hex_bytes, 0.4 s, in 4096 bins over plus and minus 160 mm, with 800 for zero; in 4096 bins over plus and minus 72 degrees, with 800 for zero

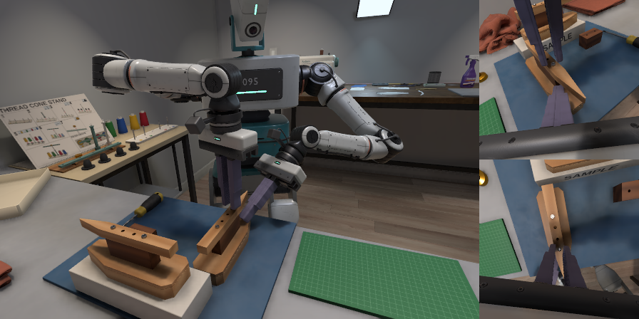R -36 304 498, 0 100 -1, -73 0 68, 16. L -5 366 527, -64 59 -49, -60 1 80, 0. Camera 422, -2 38 92, 100 6 0

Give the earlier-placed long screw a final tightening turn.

8AF7C98038077FA298DFE800800800800800800FFF
